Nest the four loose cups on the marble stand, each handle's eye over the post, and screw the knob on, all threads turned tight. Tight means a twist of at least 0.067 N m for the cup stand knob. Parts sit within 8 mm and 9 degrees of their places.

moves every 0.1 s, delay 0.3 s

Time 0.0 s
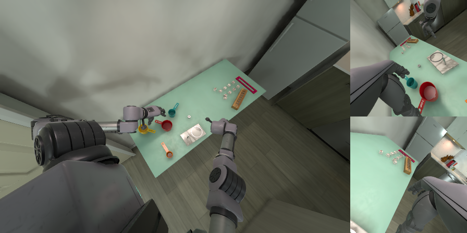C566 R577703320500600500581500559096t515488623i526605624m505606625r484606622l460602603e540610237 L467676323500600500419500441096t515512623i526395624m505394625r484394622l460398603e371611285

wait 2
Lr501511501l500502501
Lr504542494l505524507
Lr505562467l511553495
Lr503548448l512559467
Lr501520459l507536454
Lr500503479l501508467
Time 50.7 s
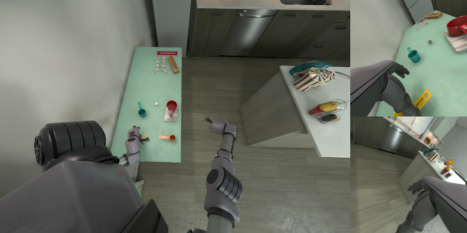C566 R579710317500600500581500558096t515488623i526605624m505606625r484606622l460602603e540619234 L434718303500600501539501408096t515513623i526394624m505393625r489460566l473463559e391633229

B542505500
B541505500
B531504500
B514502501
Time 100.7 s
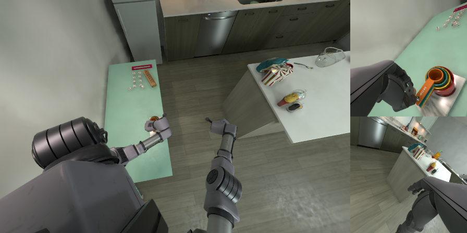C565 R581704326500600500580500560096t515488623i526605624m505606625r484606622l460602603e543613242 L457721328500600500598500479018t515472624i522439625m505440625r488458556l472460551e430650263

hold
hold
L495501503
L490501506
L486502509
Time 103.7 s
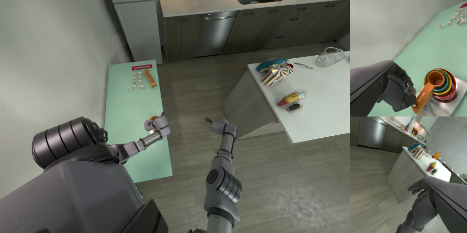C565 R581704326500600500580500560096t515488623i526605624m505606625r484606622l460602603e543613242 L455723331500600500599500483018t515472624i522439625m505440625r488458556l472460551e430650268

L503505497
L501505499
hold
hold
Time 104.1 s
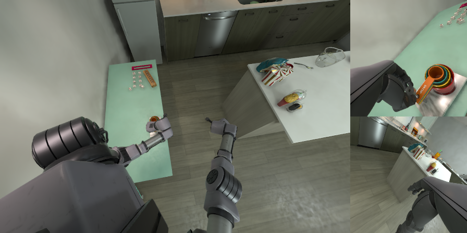C565 R581704326500600500580500560096t515488623i526605624m505606625r484606622l460602603e543613242 L458723328500600500599500483018t515472624i522439625m505440625r488458556l472460551e433651264

hold
L499501500
L499503500
L500504500
L501504500
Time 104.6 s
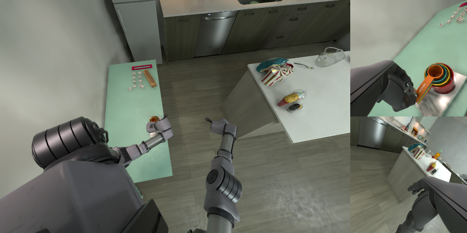C565 R581704326500600500580500560096t515488623i526605624m505606625r484606622l460602603e543613242 L459725328500600500599500483018t515472624i522439625m505440625r488458556l472460551e434651264

L500505500
L500505500
L500504501
L500504500
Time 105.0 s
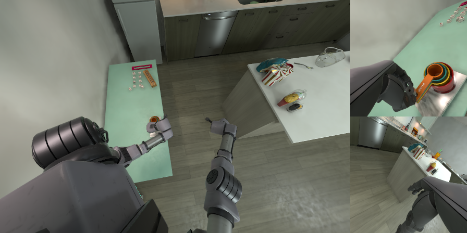C565 R581704326500600500580500560096t515488623i526605624m505606625r484606622l460602603e543613242 L458727328500600500599500483018t515472624i522439625m505440625r488458556l472460551e434651264

L500503500
hold
hold
L500501501499505500500t501482495i499511497m500508497r500499499l500499500
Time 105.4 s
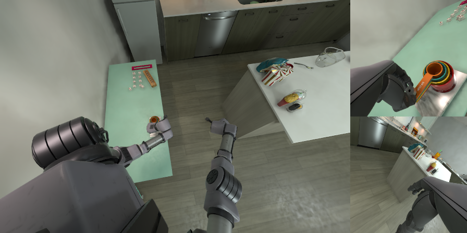C565 R581704326500600500580500560096t515488623i526605624m505606625r484606622l460602603e543613242 L458728328500600500599500483018t515472624i522439625m505440625r488458556l472460551e435651265

L500501501499514500500t502481495
L500501500500531500500
L500501499500546500500
L500501499500554500500
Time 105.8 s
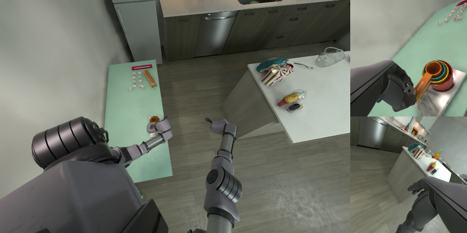C565 R581704326500600500580500560096t515488623i526605624m505606625r484606622l460602603e543613242 L458728328500600499597500478017t514472624i522439625m505440625r488457556l472460551e435651264

L499501499500556499500
L499501499500556499500
L499501498500555500500
L499501498500555500500
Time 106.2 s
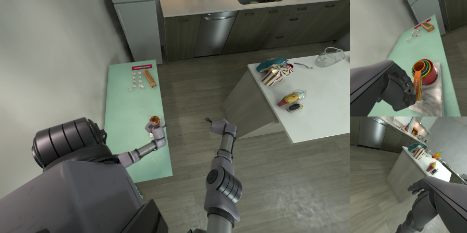C565 R581704326500600500580500560096t515488623i526605624m505606625r484606622l460602603e543613242 L459728328500600499554500416017t515472624i522439626m505441625r488457555l472460551e421647253

L499501498499554499500
L499501499499548499500
L499501499500541499500
L499501499500538499500
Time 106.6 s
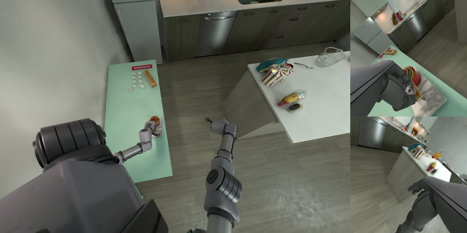C565 R581704326500600500580500560096t515488623i526605624m505606625r484606622l460602603e543613242 L459728328499600500487500401017t515472624i522439626m505440625r488457555l472460551e408642252

L498501500500536500500
L498501500499535500500
L499501500499536500500
L499501500499537500500
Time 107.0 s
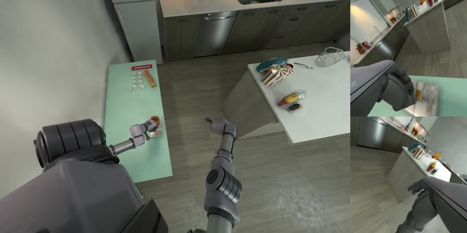C565 R581704326500600500580500560096t515488623i526605624m505606625r484606622l460602603e543613242 L459728328500600500429500430017t515472624i522439626m505441625r488457555l472460551e395636262

L499501499499539500500
L499501499499542500500
L499501499499549500500
L500500500499553500500
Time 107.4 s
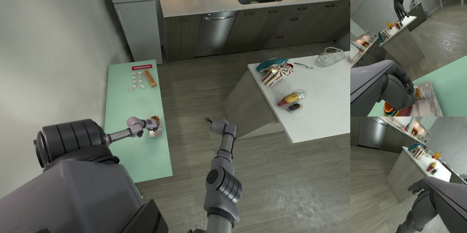C565 R581704326500600500580500560096t515488623i526605624m505606625r484606622l460602603e543613242 L459728328500600500403500476017t515472624i522439626m505441625r488457555l472460551e390631277

L500500500499556500500
L500500500499556500500
L500500501499557500500
L500500501499556501500
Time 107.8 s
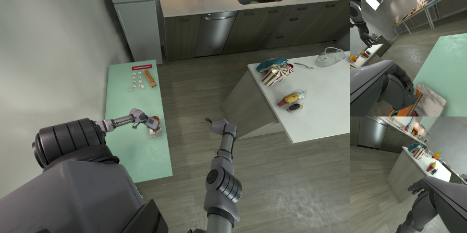C565 R581704326500600500580500560096t515488623i526605624m505606625r484606622l460602603e543613242 L459728328500600501408499539017t515472624i522439626m505441625r488457555l472460551e393630290

L501500501499556501500
L501500500499556501500
L501500500500555501500
L501500500500551501500t500481495i499512496
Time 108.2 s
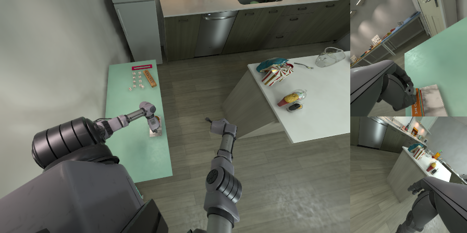C565 R581704326500600500580500560096t515488623i526605624m505606625r484606622l460602603e543613242 L458728328501600501466500594017t515472624i522439626m505441625r488457555l472460551e409638296

L501500499499531502500
hold
L500500500500502501500
hold
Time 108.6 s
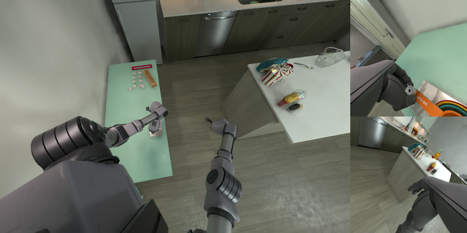C565 R581704326500600500580500560096t515488623i526605624m505606625r484606622l460602603e543613242 L459728328501600499540500592017t514472625i522439626m505440625r488457555l472460551e430647291

Lt502487496i499508497m500506497
L500500500500499500500t501496499i500502499m500502499
L500500500500497500500t500501500i500499500m500499500
L500500500501496500500
L500500500501495500500i500499500m500499500
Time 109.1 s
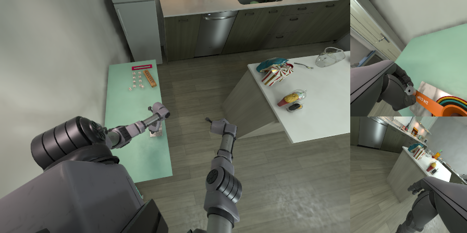C565 R581704326500600500580500560096t515488623i526605624m505606625r484606622l460602603e543613242 L459728328500600499542501591018t514472625i522439626m505440625r488457555l472460551e431647290

L500500500500491500500t500501500m500499500
L500500501500484500500t500503500i500497500m500497500
L500500501500469500500t501506500i501491500m500492500r500501503l500501503
L500500501500455500500t501507500i501490500m500490500r500503506l500501504
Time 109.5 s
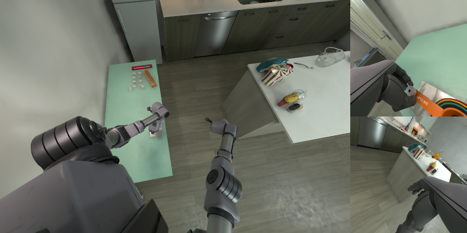C565 R581704326500600500580500560096t515488623i526605624m505606625r484606622l460602603e543613242 L459728327500600500535500594021t514474625i522437626m505438626r488457555l472460551e430647291

L499500501500448500500t501503500i501494500r500503507l500501504
L499500500500445499500t501499500r500501506l500501504
L500500499500445499500r500500504l500501504
L500499499500445499500r500500503l500501503
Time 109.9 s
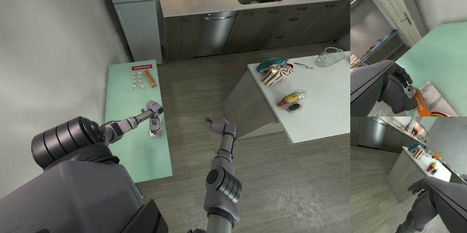C565 R581704326500600500580500560096t515488623i526605624m505606625r484606622l460602603e543613242 L459729328499600501476499597038t514481625i523427626m505428626r489460561l472461555e416641296

L500500500500446499500l500501502
L499500500500446499500
L500500500501447499500
L500500499502448499500
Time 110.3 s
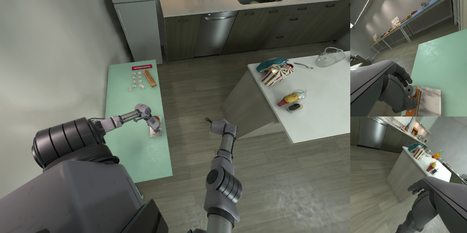C565 R581704326500600500580500560096t515488623i526605624m505606625r484606622l460602603e543613242 L459728328499600500419499558036t515479625i523427626m505427626r489460565l473462558e402635295

L500500499502453499500
L501500500501459499500
L501500500501461500500
L501500499501463500500
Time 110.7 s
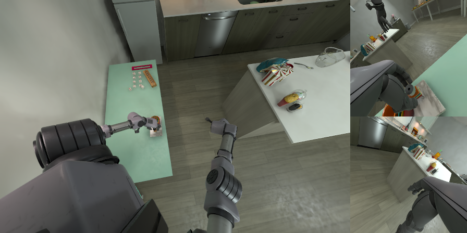C565 R581704326500600500580500560096t515488623i526605624m505606625r484606622l460602603e543613242 L459728328499600499401499486036t515479625i523427626m505427626r489460566l473462559e391630283

L501500499502463500500
L501500500502462500500
L501500500502461500500
L502500500501459500500
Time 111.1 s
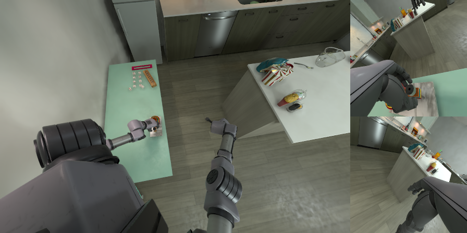C565 R581704326500600500580500560096t515488623i526605624m505606625r484606622l460602603e543613242 L459728328500600498424499435036t515479625i523427626m505427626r489460566l473462559e393634266

L501500500501456501500
L501500500501451501500
L501500500501447501500
L501500500501446501500
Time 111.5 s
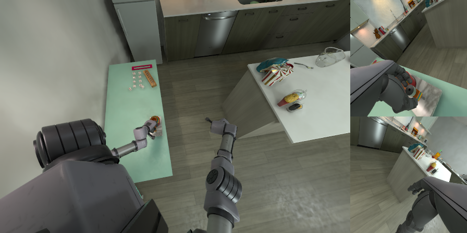C565 R581704326500600500580500560096t515488623i526605624m505606625r484606622l460602603e543613242 L459728328500600499481499402036t515479625i523427626m505427626r489460566l473462559e404640254

L500500500500446501500
L501499500500445500500
L501499500500446501500
L501500500499445501500
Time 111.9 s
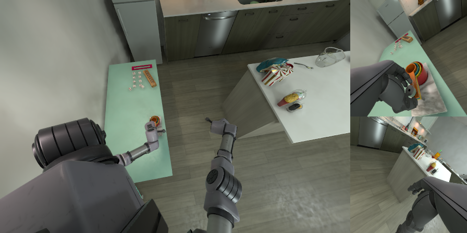C565 R581704326500600500580500560096t515488623i526605624m505606625r484606622l460602603e543613242 L459728328501600500547500412036t515479625i523427626m505427626r489460566l473462559e417645252

L500500501499446501500
L500500501499447501500
L500500500499456501500
L501499500498473501500
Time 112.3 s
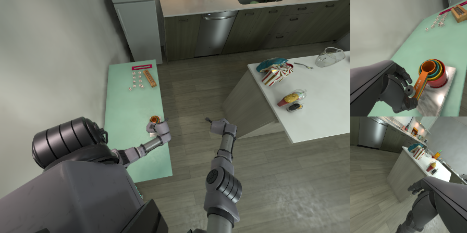C565 R581704326500600500580500560096t515488623i526605624m505606625r484606622l460602603e543613242 L459728328501600501596499472036t515479625i523427626m505427626r489460566l473462559e432650261

L500499499498487500500
L500500500499496500500
L500500500
hold
